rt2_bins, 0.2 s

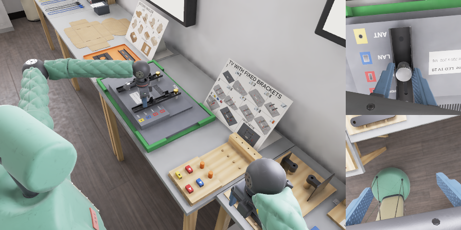R 519 -293 290, 0 0 -100, 0 -100 0, 110. L 605 508 92, 0 0 -100, 30 95 0, 31. Camera 161 -462 1019, 39 61 -69, 84 -54 0

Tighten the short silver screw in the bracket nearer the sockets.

0 128 128 128 128 128 128 0 128 128 128 128 128 207 183
